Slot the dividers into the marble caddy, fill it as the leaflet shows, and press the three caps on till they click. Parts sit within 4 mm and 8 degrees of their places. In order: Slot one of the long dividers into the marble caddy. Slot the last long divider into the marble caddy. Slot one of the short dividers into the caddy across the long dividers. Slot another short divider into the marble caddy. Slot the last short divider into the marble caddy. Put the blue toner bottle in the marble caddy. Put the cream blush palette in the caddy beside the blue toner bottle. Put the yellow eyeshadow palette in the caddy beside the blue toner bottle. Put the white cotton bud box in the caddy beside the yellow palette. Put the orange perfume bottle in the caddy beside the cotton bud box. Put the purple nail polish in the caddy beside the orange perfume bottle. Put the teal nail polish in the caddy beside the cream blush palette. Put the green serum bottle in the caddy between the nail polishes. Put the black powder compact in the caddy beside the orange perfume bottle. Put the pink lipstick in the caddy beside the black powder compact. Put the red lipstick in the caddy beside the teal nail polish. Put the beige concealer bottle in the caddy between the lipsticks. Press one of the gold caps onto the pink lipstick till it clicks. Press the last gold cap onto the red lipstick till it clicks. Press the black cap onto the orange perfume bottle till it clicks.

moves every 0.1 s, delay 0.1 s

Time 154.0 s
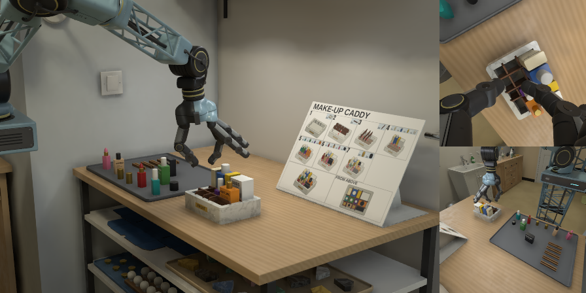C513 R485601646509599515595487530025t500475675i530624657m500523678r470617664e409489554

R481499516498457501500e510521496
R482498516498456500500i500501499r500505496e511519498
R482498516498456499500r500505496e512518500
R482499516498457499500e513516503
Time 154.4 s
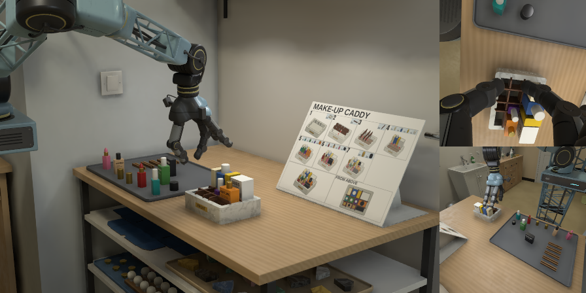C513 R478600652500599514562489577025t500475675i530624657m500523678r470620661e413497553

R482500516498457499500e514515505
R482499516499456499500e514514506
R482499516499456499500e514512507
R482500516499457498500e515513508
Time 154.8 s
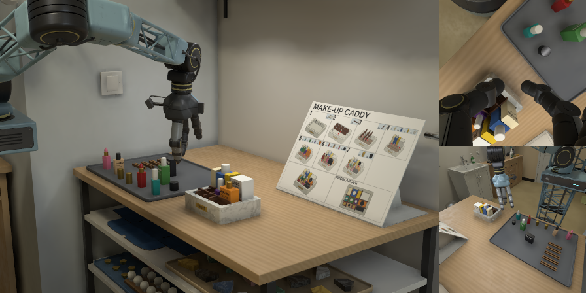C513 R469600660494599509492490599025t500475675i530625657m500523678r470624657e419503555

R481502517499457498500e515513508
R479502518500457498500e514511509
R479504518501457499500e514512509
R477507519501457499500e515514510
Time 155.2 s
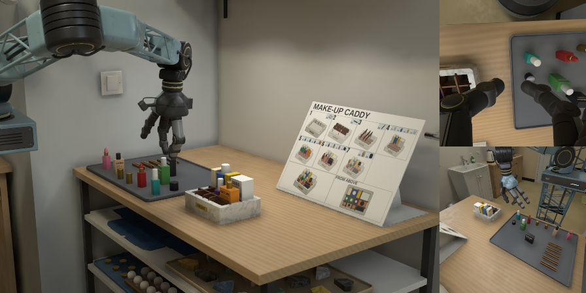C513 R460601667493600504432492573025t500475675i530625657m500523678r470624657e425508558

R479512518501459498500e516517511
R481518516501462498500e516519511
R487519511501472499500e512517507
R494517505501483500500
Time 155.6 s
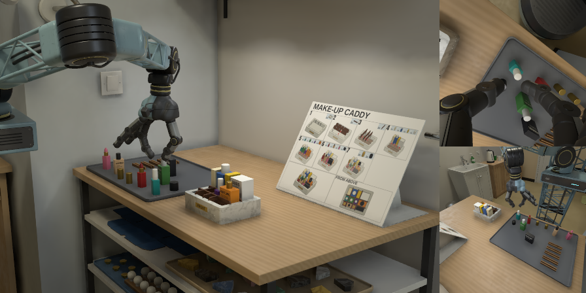C513 R452607674494600501405494530025t500475675i530625657m500523678r470624657e431516562

R498510501501492500500
hold
hold
R500503501500501500500
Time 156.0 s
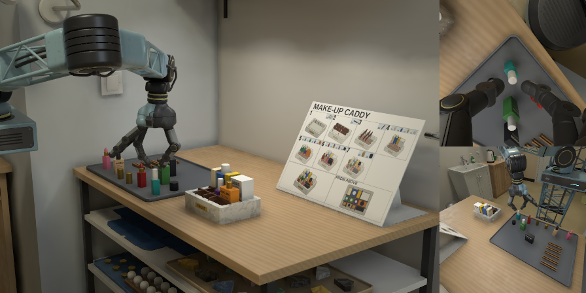C513 R452610674494600502402494519025t500475675i530625657m500523678r470624657e432518562

R499507501499502500500
R499510501
R500513500e503509500
R500514500
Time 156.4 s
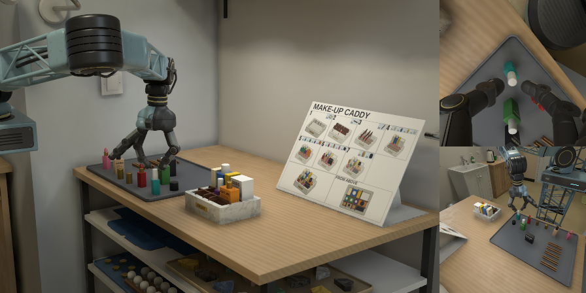C513 R451614675494600501402494521025t500475675i530625657m500523678r470624657e433520563

R500513500
R500509500
R500506500
hold
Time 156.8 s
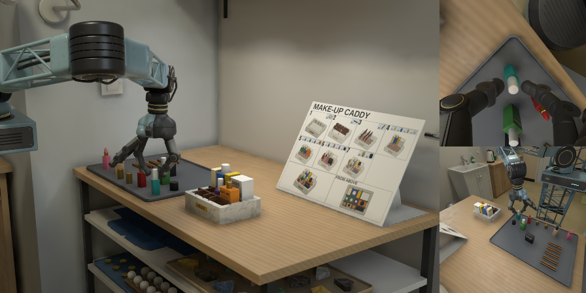C513 R451619675494600501402494521025t500475675i530625657m500523678r470624657e434522564

hold
hold
Rt500501500m500499500
Rt500504500m500495500
R500500500
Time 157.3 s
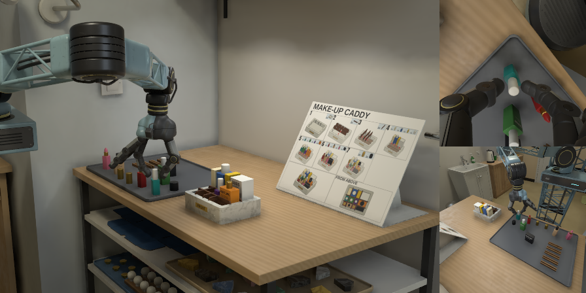C513 R451619675494600501402494521023t500476675i530625657m500522678r470624657e434522564

Rt500504500m500495500
Rt500504500m500495500
Rt500504500m500495500
Rt500504500m500495500
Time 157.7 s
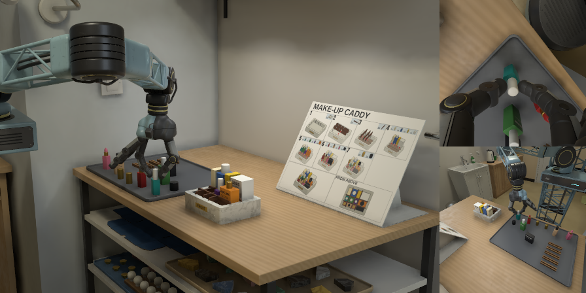C513 R451619675494600501402494521014t500480676i530625657m500517678r470624657e434522564

Rt500501500m500498499
Rt500503499i500496503m500493497r500498501
Rt500506497i500493506m500488494r500494505
Rt500507497i500493506m500487495r500493506
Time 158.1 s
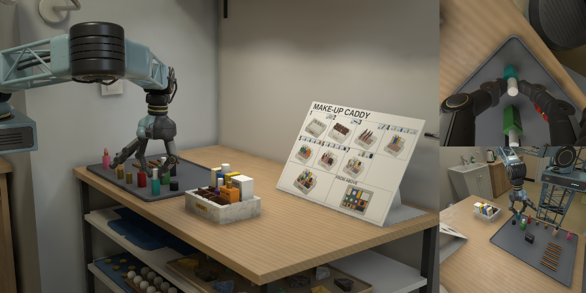C513 R451619675494600501402494521012t500481676i530622659m500516678r470622659e434522564

Rt500508497i500492506m500487495r500492506
Ri500492506r500492506
Ri500492506r500492506
Ri500492505r500492505
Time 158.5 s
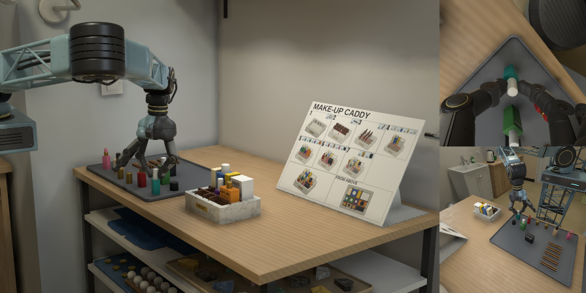C513 R451619675494600501402494521011t500481675i530613666m500515677r470613666e434522564

R500498500i500492505r500492505
R501492499500502500500i500492505r500492505
R503484498500504500500i500492505r500492505e495493495
R510477493500509500500i500492504r500492504e491491492
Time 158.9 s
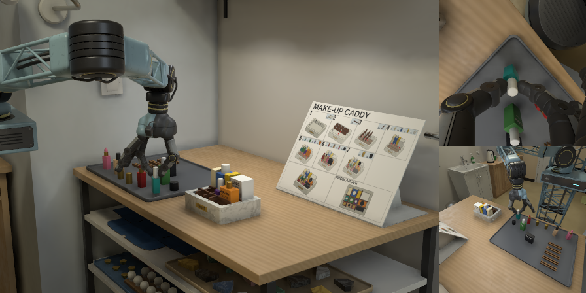C513 R452616674494600501403494524011t500481675i530603672m500515677r470604672e433520563

R518472488500516500500i500493504r500495503e487485489
R527468481500525500500i500494503r500497501e483480488
R533467476500532500500r500497501e480478487
R537468474500537500500e480478488
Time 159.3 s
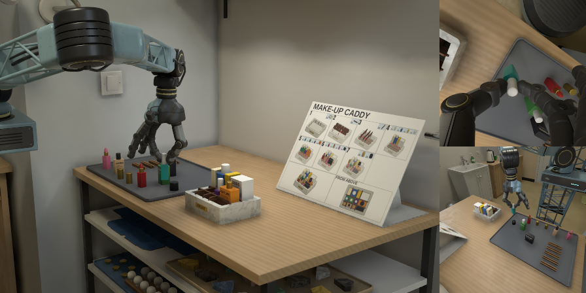C513 R465601665495600504422494562011t500481675i530596676m500515677r470597675e426512557

R539470474500539500500r500497501e483478492
R541473473500540500500e485478495
R541478472499539500500e488481497
R539493472499534500500e494490499
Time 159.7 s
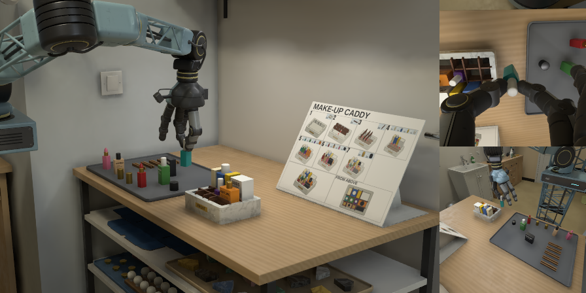C513 R481591654497600506464493593011t500481675i530595676m500515677r470595676e419503555

R534510476500527500500e499500499
R521524486500517499500e503508499
R508530495499508499500e505512499
R500525500499503499500
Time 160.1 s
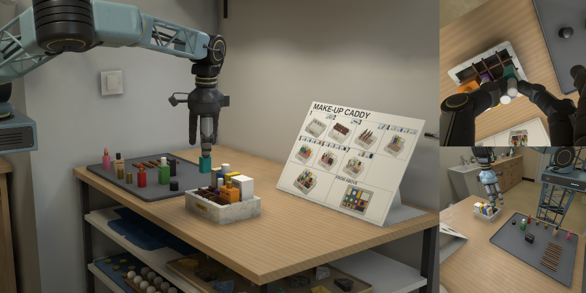C513 R490600647499600506493494600011t500481675i530595676m500515677r470595676e420506554

R499517501
R499508500
hold
hold
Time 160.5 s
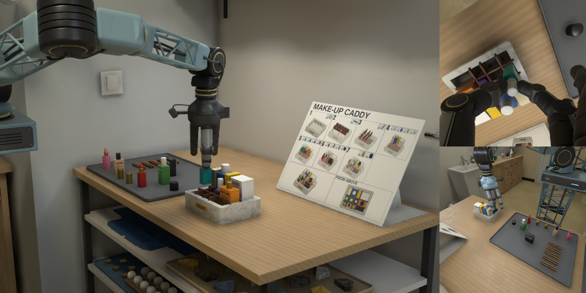C513 R490604647499600506493494600011t500481675i530595676m500515677r470595676e421508554

R500500501500499500500
R500501501499498499500
R501502501499498499500
R500503501499498499500
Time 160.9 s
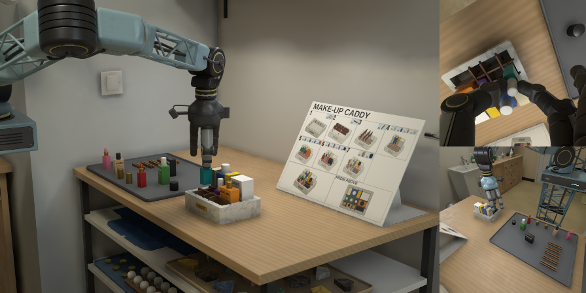C513 R491604648500600505491495599011t500481675i530595676m500515677r470595676e421507555

R500505500
R500505500500500500500
R500505500
R500505500
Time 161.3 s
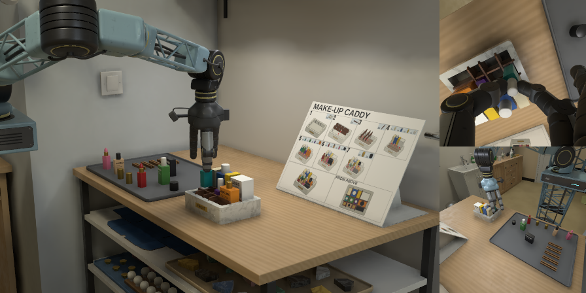C513 R491606648500600505490495599011t500481675i530595676m500515677r470595676e422508555

R500505500e501505499
R500504500e501506499
R500504500
R500505500
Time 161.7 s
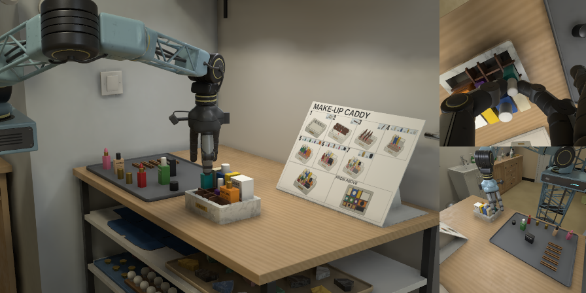C513 R491608647500600505490495599011t500481675i530595676m500515677r470595676e422510555

R499505500
R499505500
R500505500
R500505500
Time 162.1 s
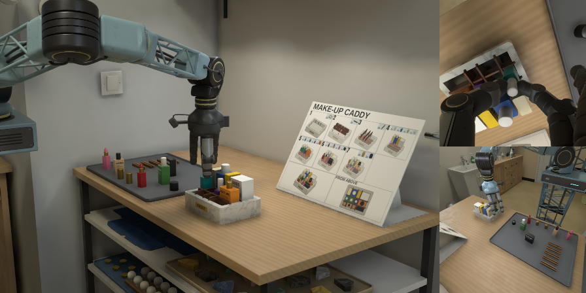C513 R490611648500600505490495599011t500481675i530595676m500515677r470595676e423511555

R500505500
R500505500
R500505500
R500504500
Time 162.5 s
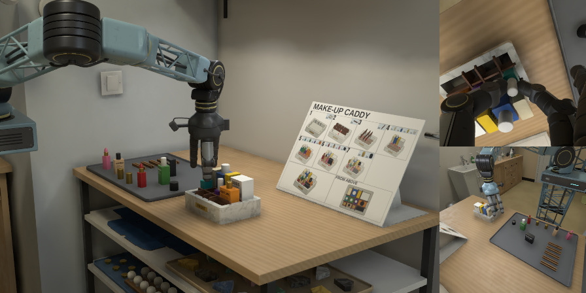C513 R491613647500600505490495599011t500481675i530595676m500515677r470595676e423512555

R500504501
R500504501t500509497m500489496e502505500
R500504500e501507498
R500503500e501503500
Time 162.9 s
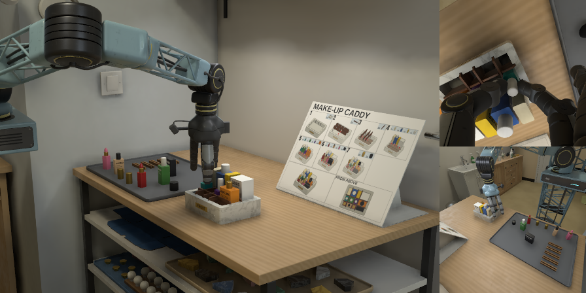C513 R491615647500600505490495599011t500482675i530595676m500516678r470595676e424514555

hold
hold
hold
Rt500506498m500491497
Rt500502499m500497499
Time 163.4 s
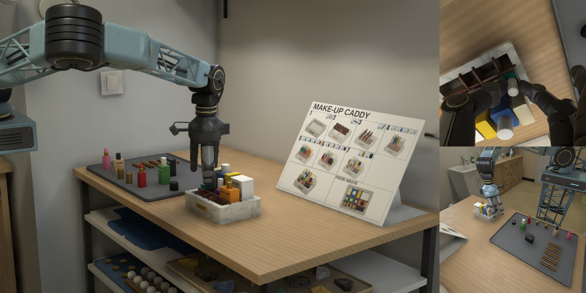C513 R491615648500600505490495599011t500482675i530595676m500516678r470595676e424514555

Rt500499500m500501500
hold
Rt500499500
Rt500499500m500501500
Rt500497500m500503500
Rt500496500
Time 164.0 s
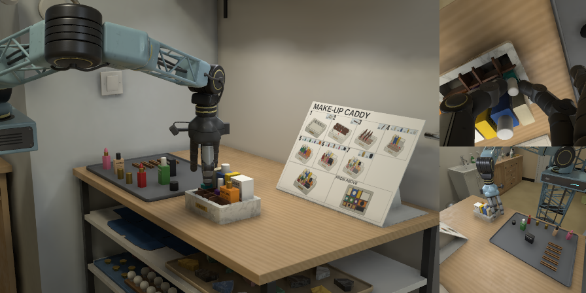C513 R491615648500600505490495599015t500480676i530595676m500518678r470595676e424514555

Rt500497500
Rt500499500
Ri500514492m500501500r500514493
Ri500517491r500520489
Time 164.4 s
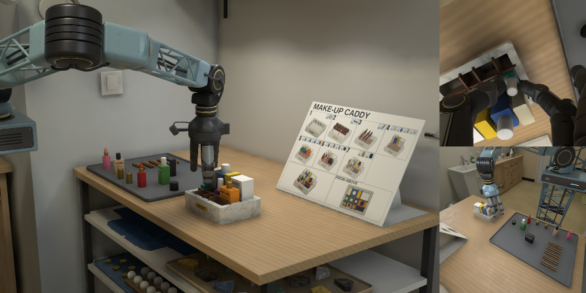C513 R491615648500600505490495599020t500477676i530597675m500520678r470597675e424514555

Ri500517490r500522486
Ri500516489r500516489
Ri500512490r500511491
R500498500t500498500i500510492m500502500r500507494
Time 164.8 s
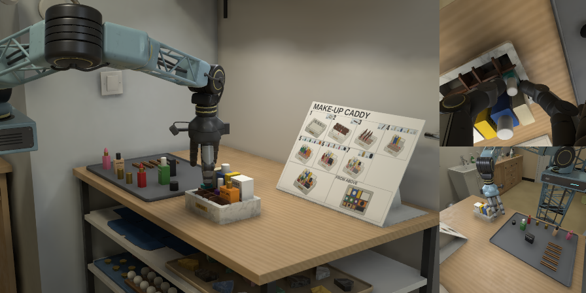C513 R491615648500600505490495599021t500477676i530618662m500521678r470621660e424514555

R500492500t500497500i500506495m500503500r500503497
R499484501r500505496
R496475505r500505496e496487501
R492472512500501500500r500505496e498485504
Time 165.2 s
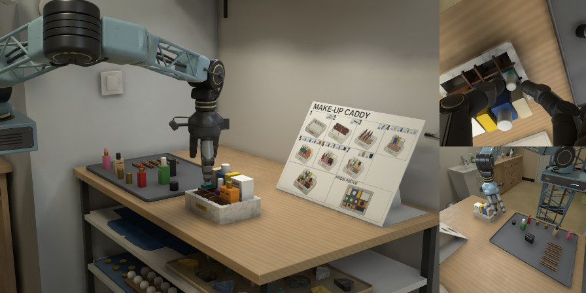C513 R490607649501600505490495599026t500474676i530625657m500524678r470624658e423510555

R482478526500502501500e504486510
R472487541500503501500r500501499e510486517
R467494550500503500500e515487523
R465498552500504500500e518490526
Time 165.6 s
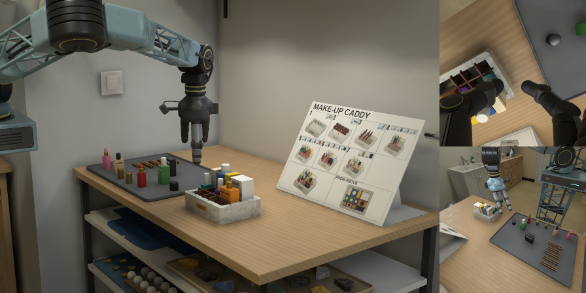C513 R478602667501600505495495600027t500474676i530625657m500524678r470625656e426503562

R465501552501504501500e521493530
R466502552501504501500e522495531
R468503548501504501500e521496532
R470505544501503501500e519497530
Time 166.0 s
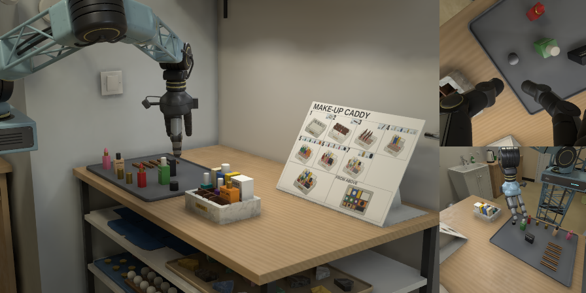C513 R465603687501600505501495600027t500474676i530625657m500524678r470625656e436500576

R475507537501502500500e517501528
R481508529501501500500e514502523
R488510518e510505515
R494510509e507507508
